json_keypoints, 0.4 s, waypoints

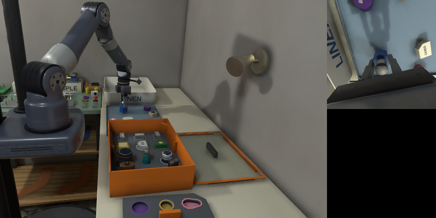R 363 423 54, 0 0 -100, 24 -97 0, 41. Base. Camera 269 -869 533, 23 90 -36, 97 -22 7
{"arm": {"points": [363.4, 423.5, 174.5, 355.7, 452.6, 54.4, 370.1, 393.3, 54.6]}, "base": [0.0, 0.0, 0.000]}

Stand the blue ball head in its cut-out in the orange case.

{"arm": {"points": [368.1, 368.4, 214.1, 362.3, 392.2, 94.0, 372.9, 343.4, 94.2]}}
